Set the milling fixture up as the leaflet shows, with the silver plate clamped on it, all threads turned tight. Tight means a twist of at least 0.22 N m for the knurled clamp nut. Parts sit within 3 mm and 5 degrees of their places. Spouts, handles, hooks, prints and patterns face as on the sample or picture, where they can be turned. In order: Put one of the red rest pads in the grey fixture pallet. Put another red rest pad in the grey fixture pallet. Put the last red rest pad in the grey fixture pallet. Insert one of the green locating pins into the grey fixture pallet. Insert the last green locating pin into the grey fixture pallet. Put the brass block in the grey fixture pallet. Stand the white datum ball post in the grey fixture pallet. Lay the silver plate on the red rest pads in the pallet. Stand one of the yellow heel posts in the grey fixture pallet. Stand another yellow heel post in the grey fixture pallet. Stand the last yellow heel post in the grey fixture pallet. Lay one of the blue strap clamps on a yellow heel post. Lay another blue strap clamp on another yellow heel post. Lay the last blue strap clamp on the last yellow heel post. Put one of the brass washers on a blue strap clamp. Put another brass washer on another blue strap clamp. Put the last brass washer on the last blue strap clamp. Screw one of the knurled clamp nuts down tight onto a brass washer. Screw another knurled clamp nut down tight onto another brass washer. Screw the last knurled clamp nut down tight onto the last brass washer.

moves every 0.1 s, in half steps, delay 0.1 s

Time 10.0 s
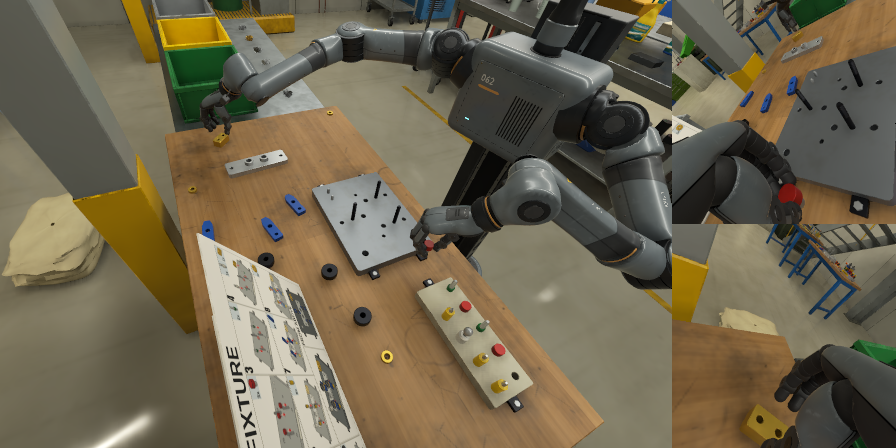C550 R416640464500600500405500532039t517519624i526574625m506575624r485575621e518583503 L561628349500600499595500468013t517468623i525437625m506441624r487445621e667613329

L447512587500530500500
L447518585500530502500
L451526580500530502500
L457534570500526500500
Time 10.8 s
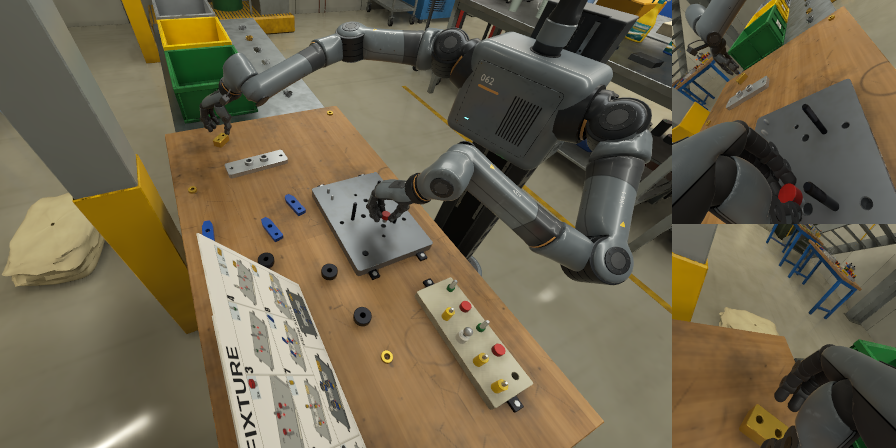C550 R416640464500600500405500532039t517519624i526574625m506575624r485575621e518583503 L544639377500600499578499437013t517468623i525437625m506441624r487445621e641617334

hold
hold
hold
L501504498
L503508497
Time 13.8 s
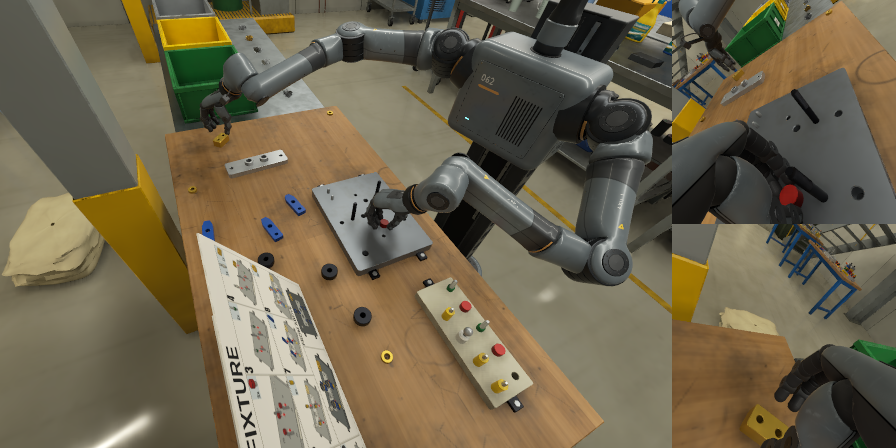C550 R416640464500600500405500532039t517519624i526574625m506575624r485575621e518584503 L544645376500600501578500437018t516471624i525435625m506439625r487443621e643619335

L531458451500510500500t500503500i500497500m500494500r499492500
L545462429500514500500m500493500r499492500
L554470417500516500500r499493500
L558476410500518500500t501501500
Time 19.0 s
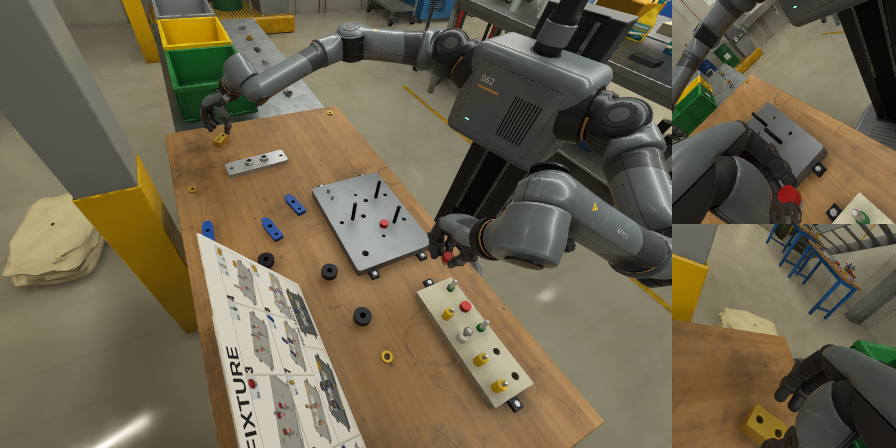C550 R416640464500600500405500532039t517519624i526574625m506575624r485575621e518584503 L566620337500600500523499403013t516469624i525439625m506440625r487447621e651598323

L436498585500510502500
L436498585500510502500
L439500587500508500500
L439504587500508500500e430494527
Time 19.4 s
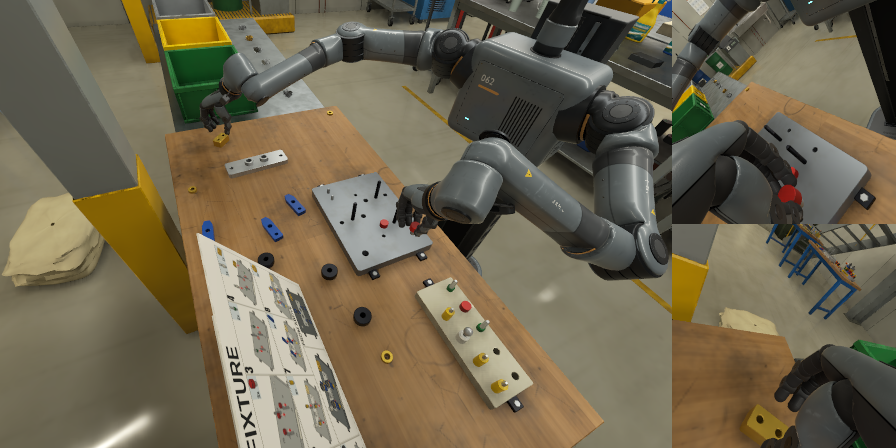C550 R416640464500600500405500532039t517519624i526574625m506575624r485575621e518584503 L552620355500600500516500401013t517469624i525439625m506440624r487447621e635600327

L438510585500508502500
L441524580500508502500
L446540575500508502500
L455560560500506502500
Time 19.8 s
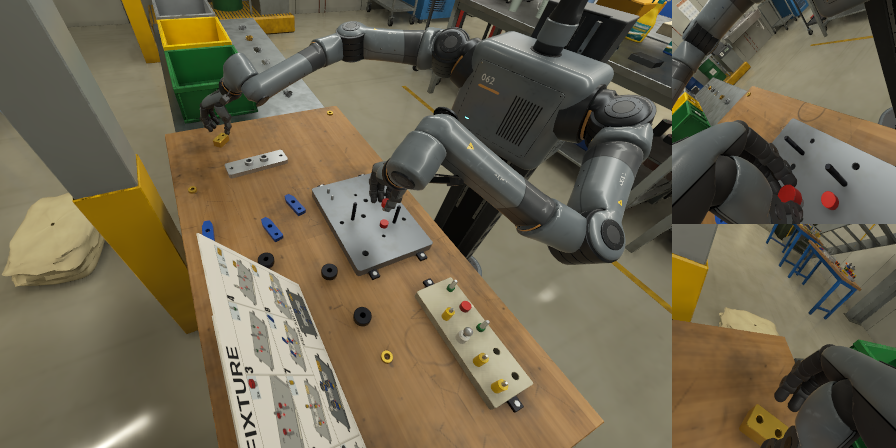C550 R416640464500600500405500532039t517519624i526574625m506575624r485575621e518583503 L539623374501600500509500400013t517469624i525439625m506440624r487447621e620599334

L467572543500504502500
L483566523
L496550507500502502500
L500528500t502481494m500505498
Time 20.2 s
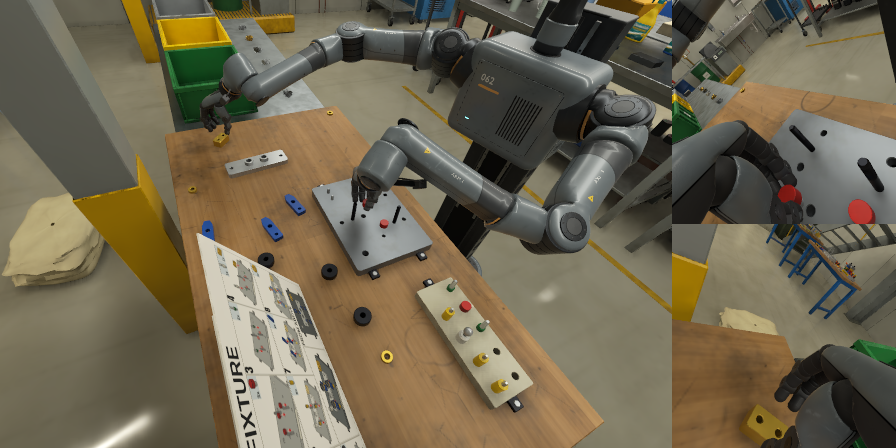C550 R416640464500600500405500532039t517519624i526574625m506575624r485575621e518583503 L531637384500600500506500400013t517469624i525439625m506440624r487447621e613604341

hold
hold
hold
hold
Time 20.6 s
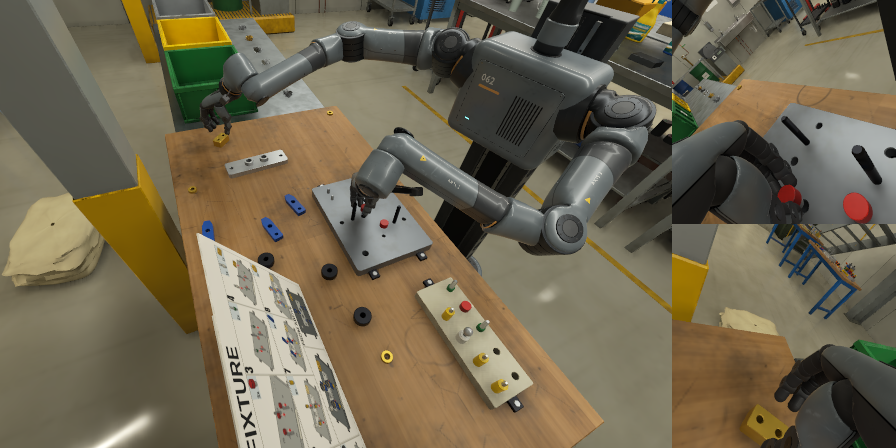C550 R416640464500600500405500532039t517519624i526574625m506575624r485575621e518583502 L531641384500600500505500400013t516469624i525439625m506440625r487447621e614605341

hold
L501502498
L503506497
L501510498
L500512500
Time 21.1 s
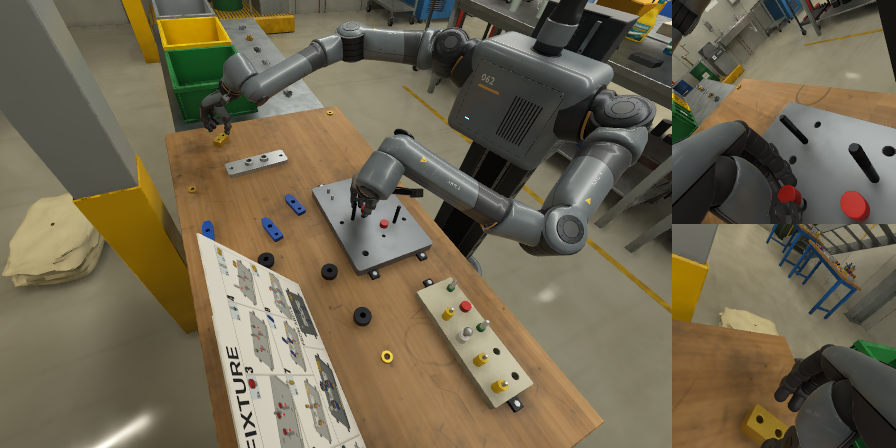C550 R416640464500600500405500532039t517519624i526574625m506575624r485575621e518583502 L531641384500600500505500400013t516469624i525439625m506440625r487447621e614606341

L500512500
L502510500
L502510500
L500512500
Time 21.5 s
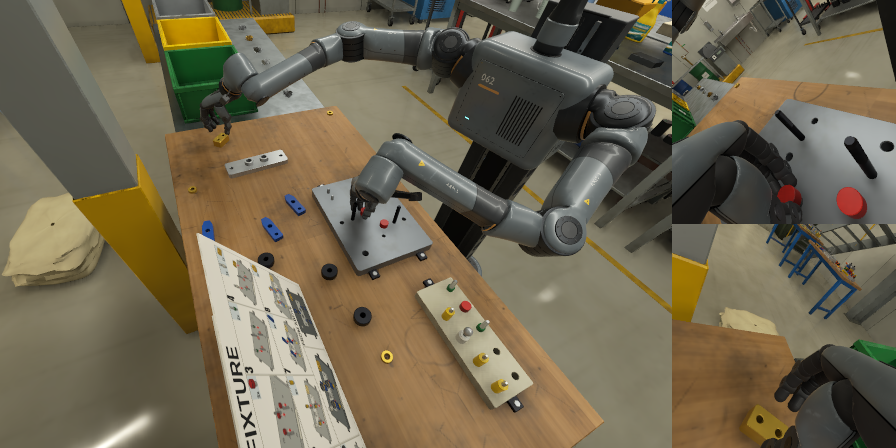C550 R416640464500600500405500532039t517519624i526574625m506575624r485575621e518583502 L531644384500600500505500400013t516469624i525439625m506440625r487447621e614607341

L500512500
L502512500
L502508500
L500500500
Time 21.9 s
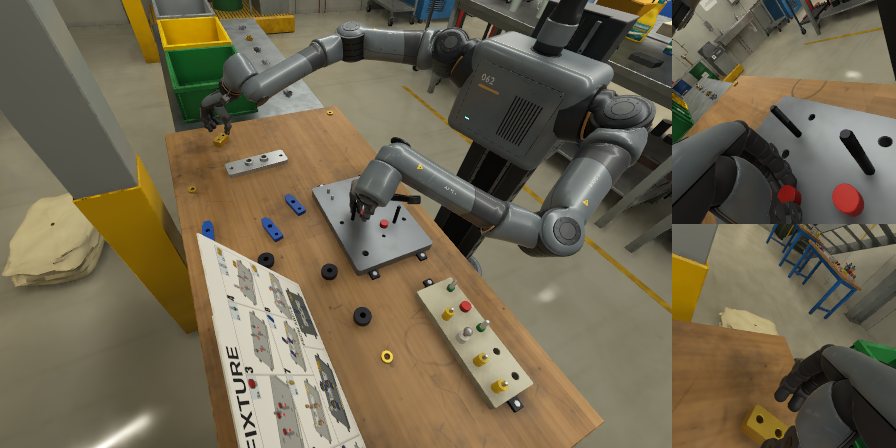C550 R416640464500600500405500532039t517519624i526574625m506575624r485575621e518583503 L531646384500600500505500400013t516469624i525439625m506440625r487447621e615608342

hold
hold
hold
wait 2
L501498498t503484495i499511496m500505498
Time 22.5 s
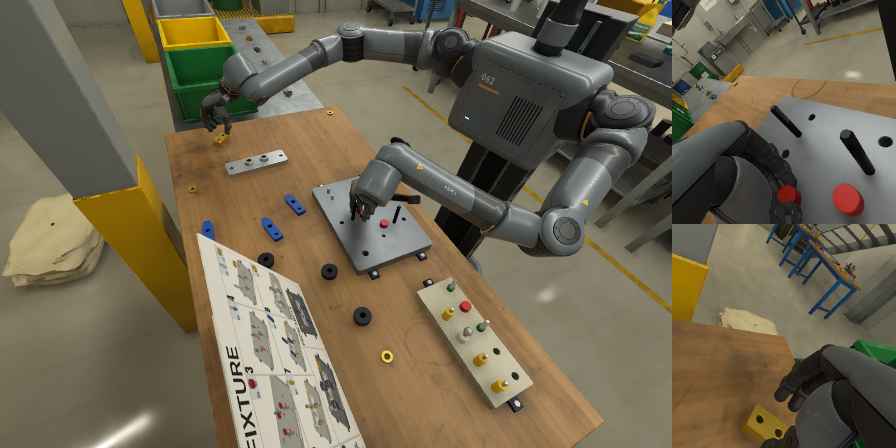C550 R416640464500600500405500532039t517519624i526574625m506575624r485575621e518583502 L531646384500600500505500400013t516469624i525439625m506440625r487447621e614608342

Lt501493498i500505498m500502499
L500498500t500501500i500499500m500499500
L500496500m500499500r500499500
L502484500t500502500i500499500m500498500r500497500
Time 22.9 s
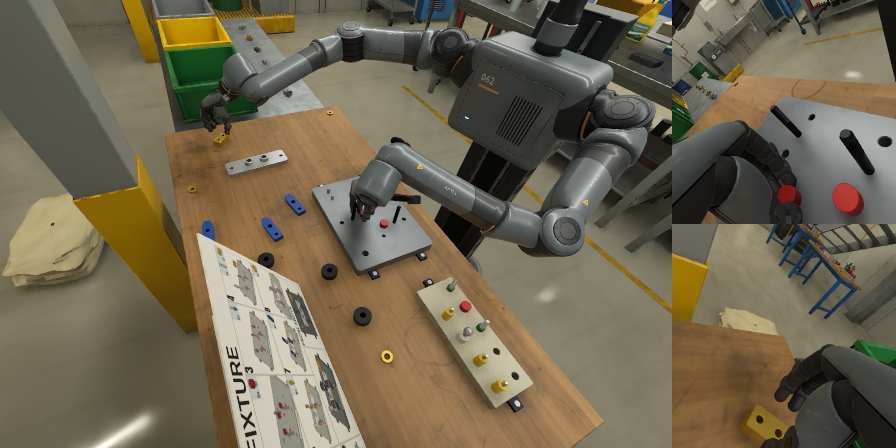C550 R416640464500600500405500532039t517519624i526574625m506575624r485575621e518583503 L531646384500600500505500400015t516470624i525438625m506439625r487447621e615608342

L502470500t500499500i500501500m500500499r500499500
L505448495t500502500i500498500m500498500r500497500
L513430485t500504500i501494500m500494500r499492500
L530428464r499490499
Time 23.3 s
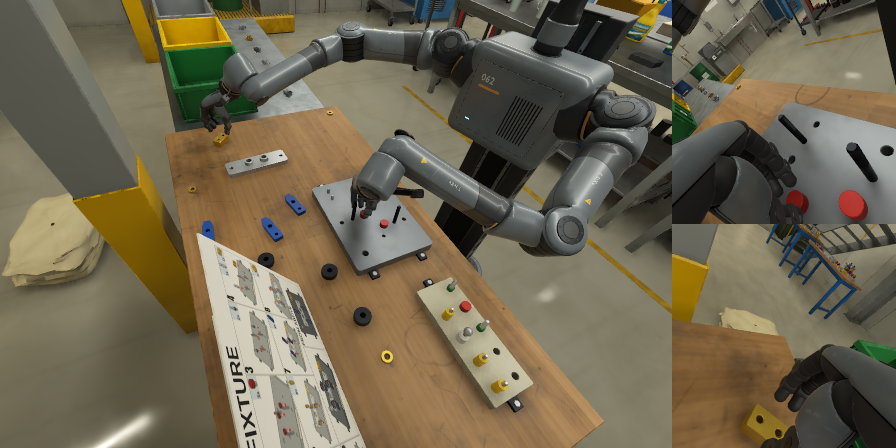C550 R416640464500600500405500532039t517519624i526574625m506575624r485575621e518583503 L532639383500600500505500400017t516471624i525437625m506438624r487445621e614605341

L548436443t501502500i500497500
L561460428r499493500
L566480418
L568496416i500500499
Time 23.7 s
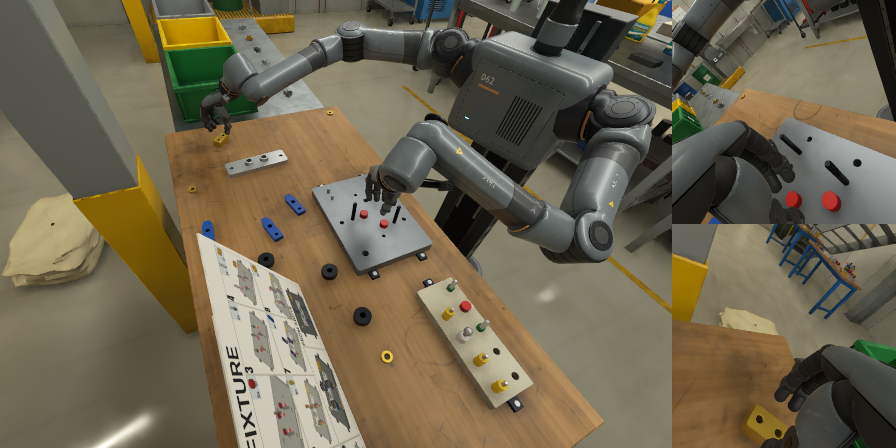C550 R416640464500600500405500532039t517519624i526574625m506575624r485575621e518583503 L541626372499600500505500400026t517475624i525432625m506432625r486434620e622602334

L567500414500500498500
L568500416e570494473
L568500416e570488475
L568502416e569486479
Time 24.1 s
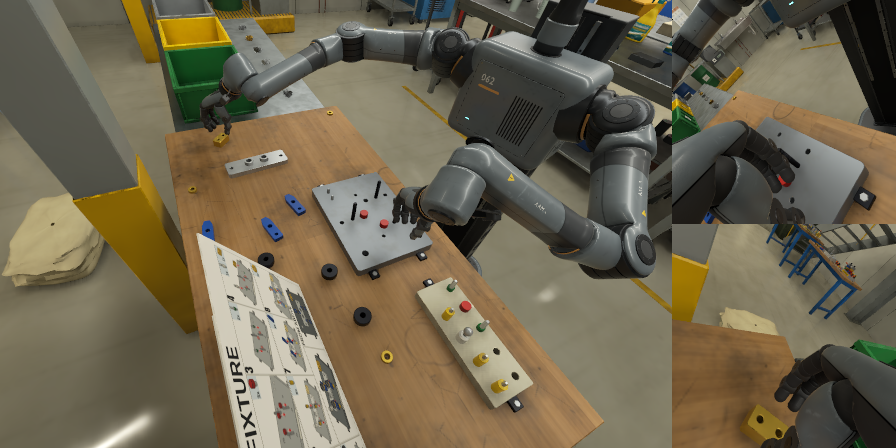C550 R416640464500600500405500532039t517519624i526574625m506575624r485575621e518583502 L555625354499600500506500400026t517475624i525432624m506432625r486432621e637602327

L568502416e569470479
L568502416e566466482
L566506418e559478490
L563516421e552486495
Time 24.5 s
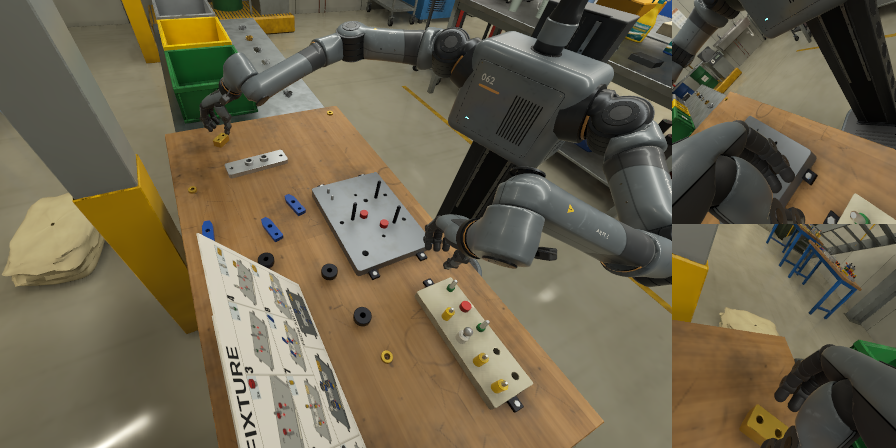C550 R416640464500600500405500532039t517519624i526574625m506575624r485575621e518583502 L570626336499600500505500400026t517474624i525432624m506432625r486432621e652596323

L555524429e546474495
L539532449e532480496
L522532472e518494500
L508520490e504504501
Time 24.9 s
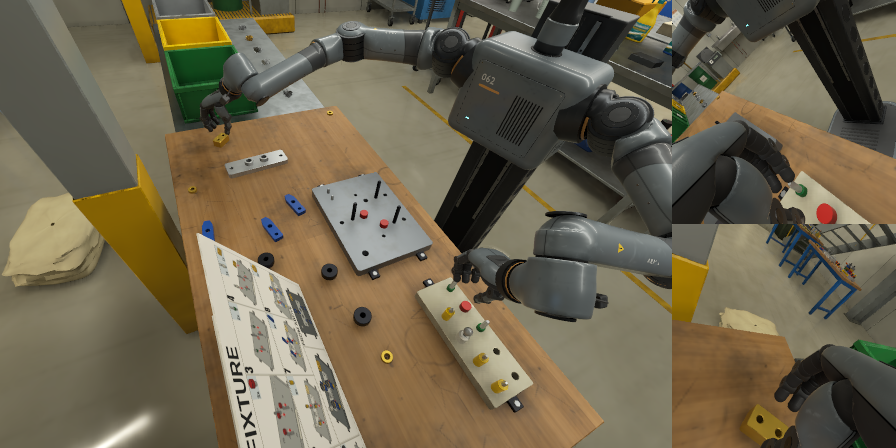C550 R416640464500600500405500532039t517519624i526574625m506575624r485575621e518583502 L582631321500600500505500400026t517475624i525432624m506432625r486432621e662592322

hold
hold
L500500502
L500502502
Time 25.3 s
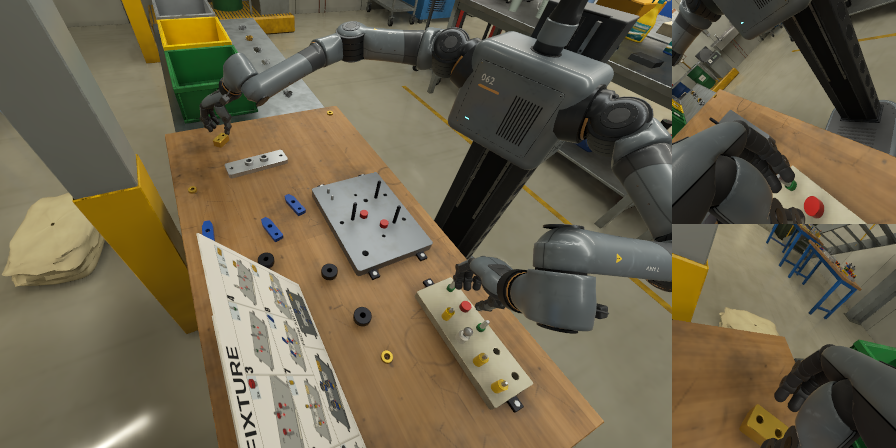C550 R416640464500600500405500532039t517519624i526574625m506575624r485575621e518583503 L583633320500600500505500400026t517474624i525432624m506432625r486432621e663593322

L502516501
L503530503
L503542505
L503548505t500496500i500502500m500503500r500503500
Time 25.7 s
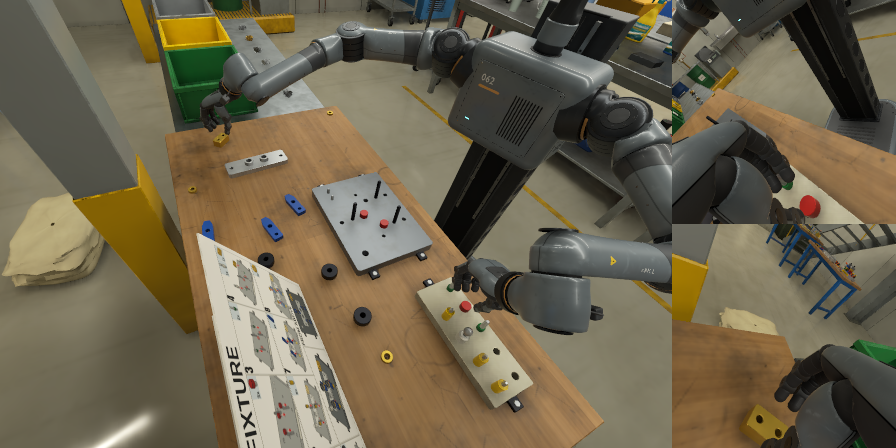C550 R416640464500600500405500532039t517519624i526574625m506575624r485575621e518583503 L584636320500600500505500400026t517475624i525432624m506432625r486432621e664594322

L501546504t500494500i500504500m500505500r500505500
L500538502t500494500m500505500
L500522500t500495500i500504500m500505500r500505500
Lt500500499i500504500m500505500r500505500
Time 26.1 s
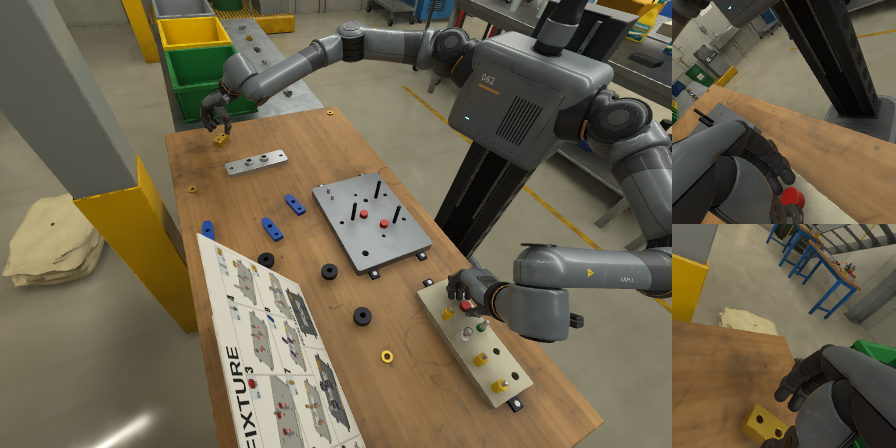C550 R416640464500600500405500532039t517519624i526574625m506575624r485575621e518583503 L584646321500600500505500400019t517471624i525435624m506436625r486436621e664598323

L500502502i500504500m500505500r500505500
Lt500495499i500501500m500501500r500504500
Lt501486497i500502499m500501499
Lt502479494i500506498m500502498
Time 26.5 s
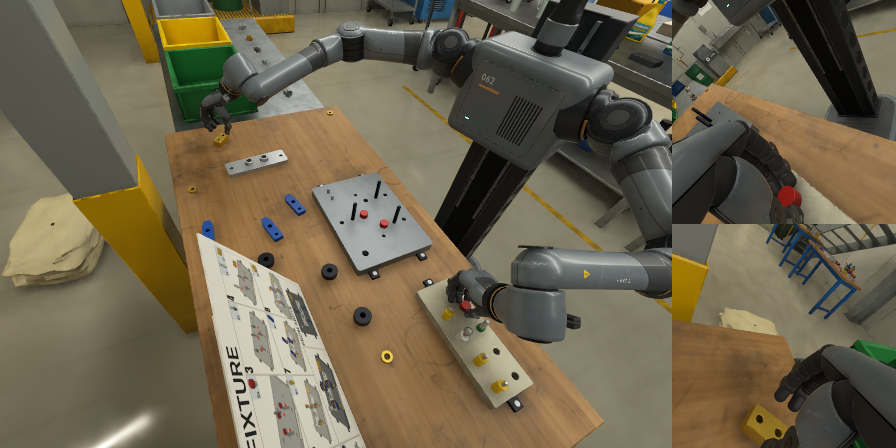C550 R416640464500600500405500532039t517519624i526574625m506575624r485575621e518583502 L584647321500600500505500400016t517472624i525438625m506440625r486441621e664598323

Lt502479493i499508497m500504497
L500498502t502481494i499509497m500506497
L499478504
L497454505
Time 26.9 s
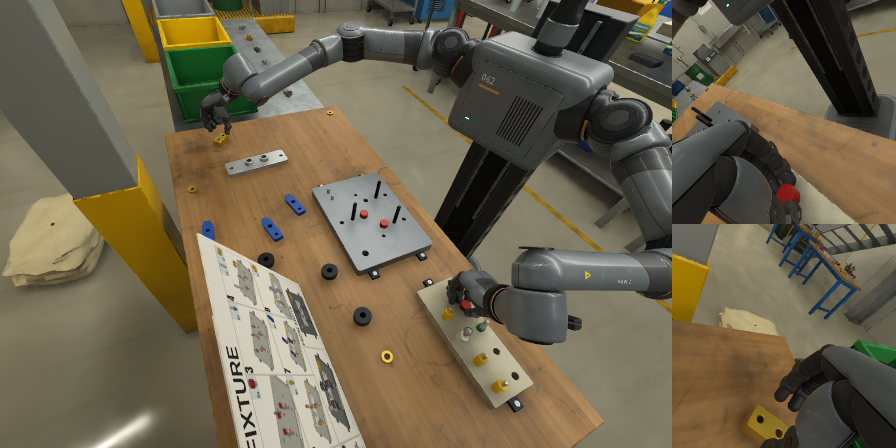C550 R416640464500600500405500532039t517519624i526574625m506575624r485575621e518583502 L584647320500600500505500400014t516468623i525437624m506438624r486442621e664598323

L486434510
L469428518
L442440533500498500500e451484493
L419456547500496500500e434490498
